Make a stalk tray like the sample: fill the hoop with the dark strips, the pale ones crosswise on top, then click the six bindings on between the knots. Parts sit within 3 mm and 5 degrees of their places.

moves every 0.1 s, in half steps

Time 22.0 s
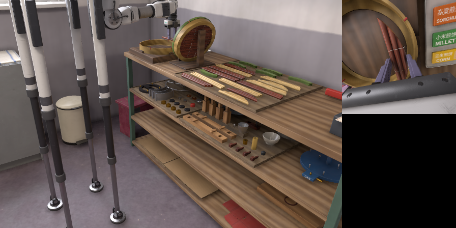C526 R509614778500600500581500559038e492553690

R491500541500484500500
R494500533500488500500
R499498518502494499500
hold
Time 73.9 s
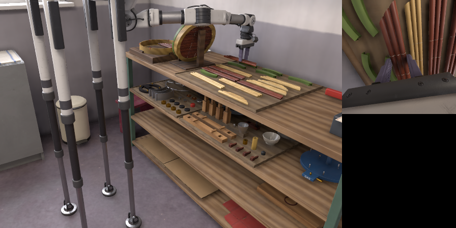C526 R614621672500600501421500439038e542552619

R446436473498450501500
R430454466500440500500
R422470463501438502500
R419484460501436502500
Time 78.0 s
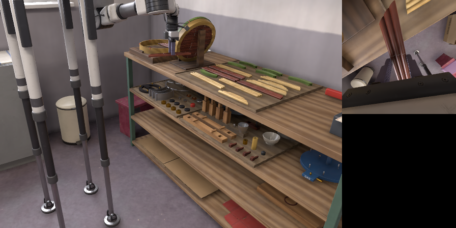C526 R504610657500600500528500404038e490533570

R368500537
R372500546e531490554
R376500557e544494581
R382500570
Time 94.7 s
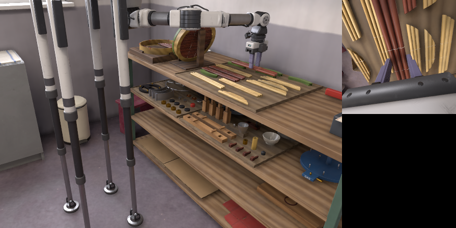C526 R611612601501600500582499558038e526548569

R423492603
R423500603
R431504591
R444506575501500502500
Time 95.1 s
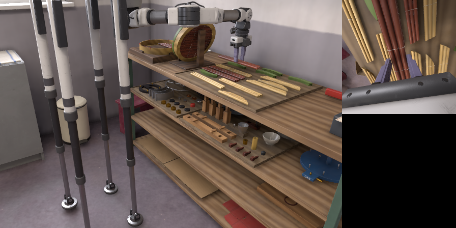C526 R594610624501600500582499558038e524546568

R461510553
R476514531
R488510513
hold
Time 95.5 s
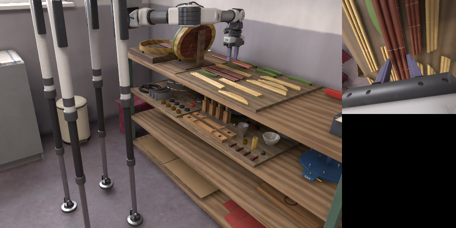C526 R589612631500600500582500558038e525546568

hold
hold
B496503500
B486510500
B473520500
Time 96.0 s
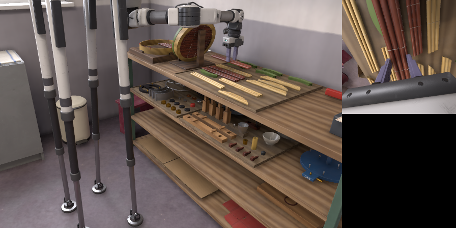C526 R587612631500600500582500558038e523546568

B463528500
B460530500
B466526500
B478517500
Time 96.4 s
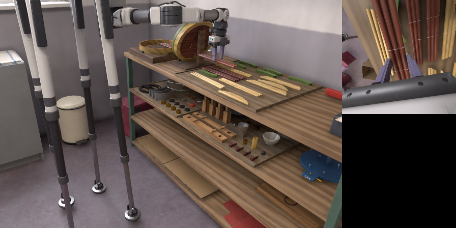C526 R567611632501600500582499558038e504546569

R504504500
hold
hold
hold
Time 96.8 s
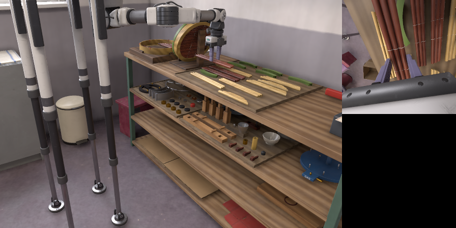C526 R565612632500600500582500558038e502546569

hold
hold
hold
hold
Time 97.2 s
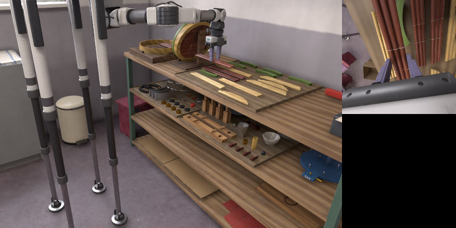C526 R565612632500600500582500558038e502546569

hold
R480496493
R454492489
R419488486
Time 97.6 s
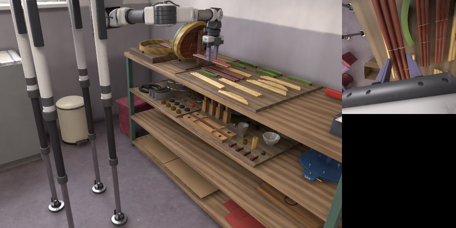C526 R560611631501600500582499558038e499545566

R389490494
R372494505499500503500
R367498518
R368500532
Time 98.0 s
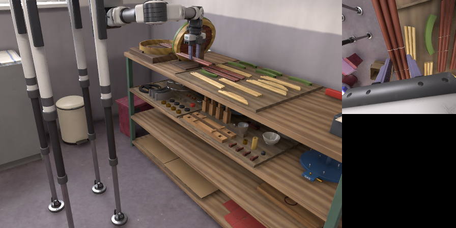C526 R534610633501600500582499558038e489542557

R371502544
R374500556
R380500565
R387500577
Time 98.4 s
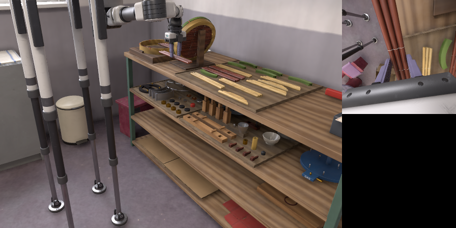C526 R510610644501600500582499557038e489539557

R392500585e560496562
R400500593
R407500599
R414500607
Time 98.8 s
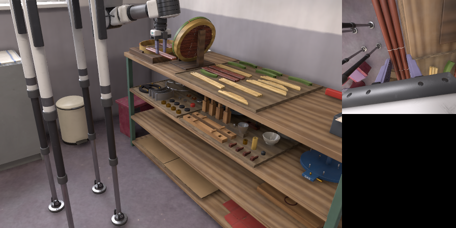C526 R490610664500600500582500557038e502537573

R423500612
R431500617
R442500621500502500500
R452498626
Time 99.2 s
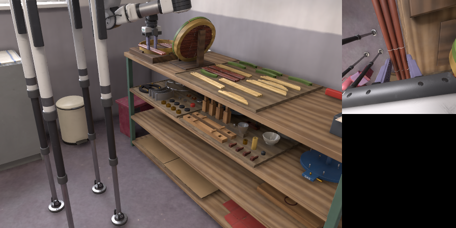C526 R478610684500600500582500557038e516535605

R461498631
R470498633
R479500634
R493500635503500501500e486520623
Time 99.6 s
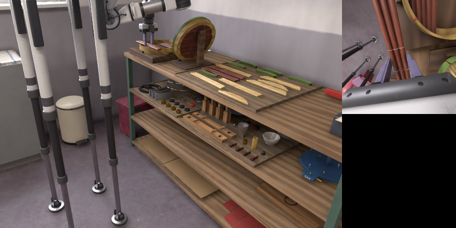C526 R472610711500600499582500557038e517536636

R502498637e479520612
R515498637e474520604
R525498635
R539500631
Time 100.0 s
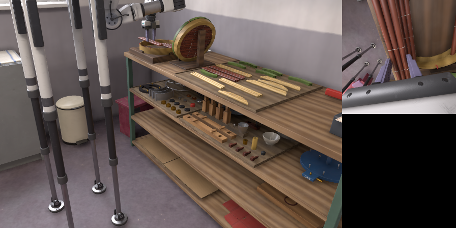C526 R474609742499600499582501557038e512540658

R551500628
R563504621
R572508613
R575514593504500498500
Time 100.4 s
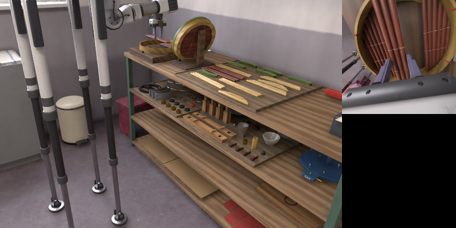C526 R486611765499600499582501557038e503544676

R570520571
R551524540
R530526516
R514518503
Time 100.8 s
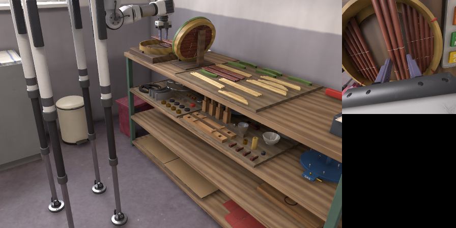C526 R494615773500600500582500557038e497549683

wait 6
R502500499
hold
hold
hold
R502504499
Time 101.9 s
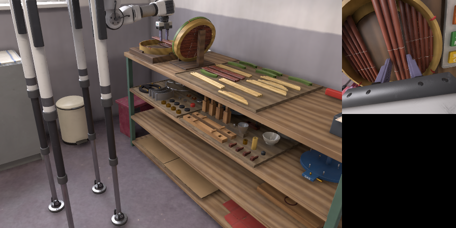C526 R495616772500600500582500557038e498549683

R503508497
R503516497
R501520497
R500528500
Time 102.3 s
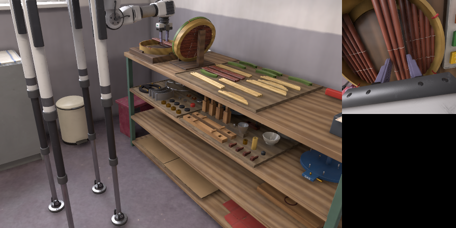C526 R495619772500600500582500557038e498551682

R500534500
R500536500
R500530500
R503518503
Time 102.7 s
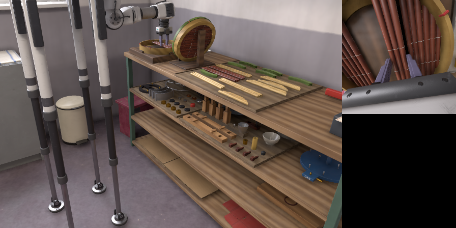C526 R495625772500600500582500557038e498554683

R507508506
R509502507
hold
R503500503
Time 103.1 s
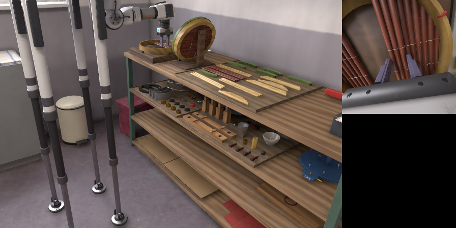C526 R497626773500600500582500557038e497555684

hold
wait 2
R500500500500500500510
R500500500500500500504
hold
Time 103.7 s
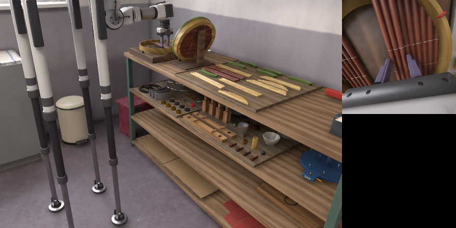C526 R497627773500600500582500557041e497555684

hold
hold
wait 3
R500488500
R499476498
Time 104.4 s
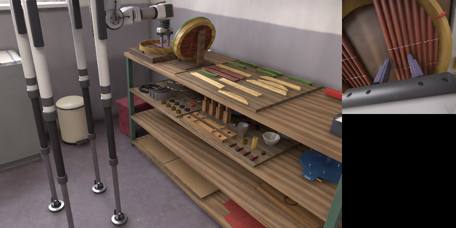C526 R497626773500600500582500557042e497555684

R500462500
R500454500
R500450500
R498452494498500501507
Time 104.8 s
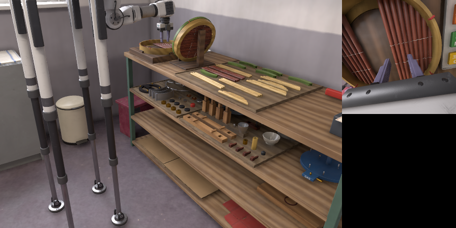C526 R497617773500600500582500557042e497550683

R487454469498502501500
R474460437500504500500
R463468405500512500500
R455474385500524500500
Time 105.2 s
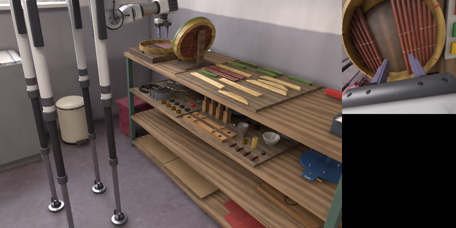C526 R492609762500600500584500554049e504544673

R453480375498538501500
R453484370498548501500
R457486369496558502500
R462486366498564501500
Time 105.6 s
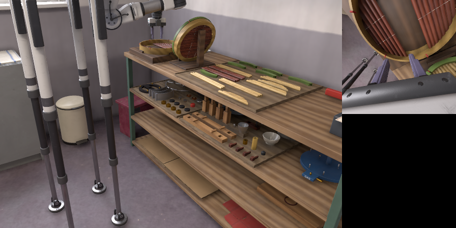C526 R483605737501600501597499525049e513536653

R467486367499566503500
R472488364499566503500
R479488364496566502500e508470382
R487490363496564502500e501478376
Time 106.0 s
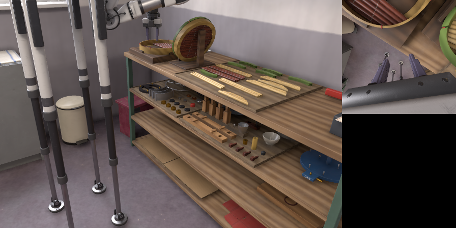C526 R477602710501600501598500480049e516528630

R498490363498564501500e500508364
R511490364498566501500e489512351
R528492368498566501500
R545494373498566501500
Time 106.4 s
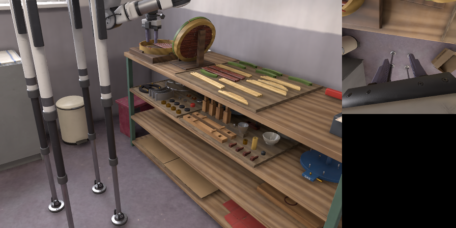C526 R479600683500600501579500439049e513528601

R565498385498566501500
R584500399498566501500
R604504416498566501500
R617506432500564500500
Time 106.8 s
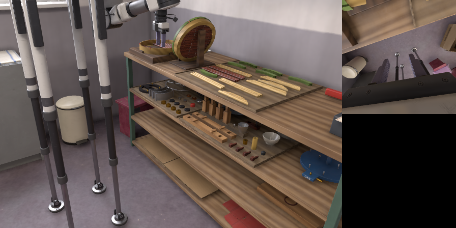C526 R495600662500600500544500410049e500528573

R627510450500564500500e471512456
R630510464500564500500e491512482
R634512479499566498500e509510507
R636512489499566498500
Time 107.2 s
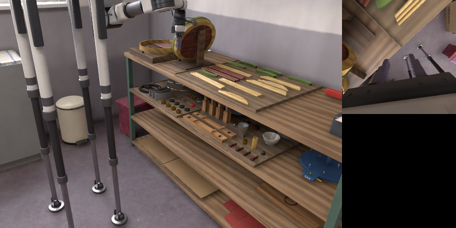C526 R517602654499600501506501400049e497530568

R637514498499564498500
R638516504499564498500
R637522513499564498500
R635526518499564498500
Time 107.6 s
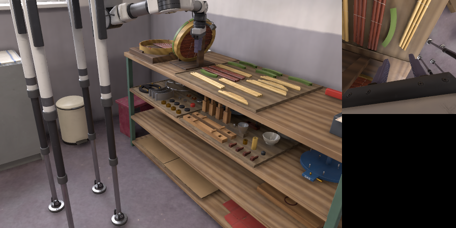C526 R548605653499600500456500410049e504533577

R634530521499562498500
R631534524501558497500
R628544527501546497500
R621552530501534497500
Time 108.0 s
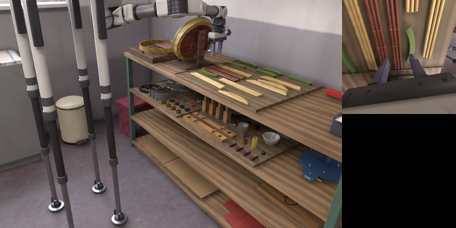C526 R574612657499600500425500434049e513540592

R599562526499522498500
R571564520499512498500
R539556512
R518542508
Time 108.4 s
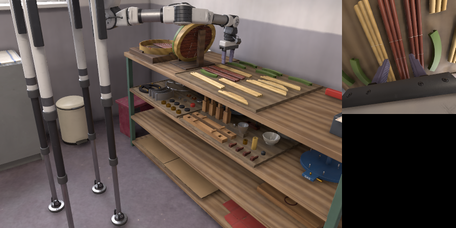C526 R589625660499600500418499442049e519550607

R506524504
hold
R499500503
hold
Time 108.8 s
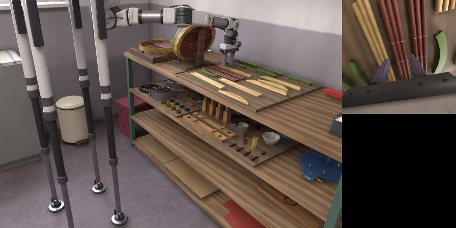C526 R590628661499600500418500442049e519552608

hold
hold
R501514493
R501528487499502498500
R501540487
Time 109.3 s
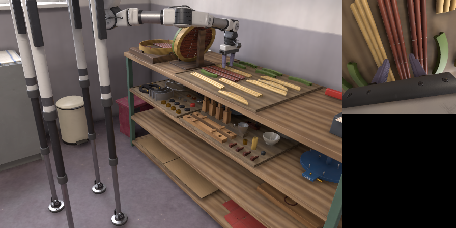C526 R590630659500600500418500442049e519553607

R500538496
R502532499
R500522500
R500512500
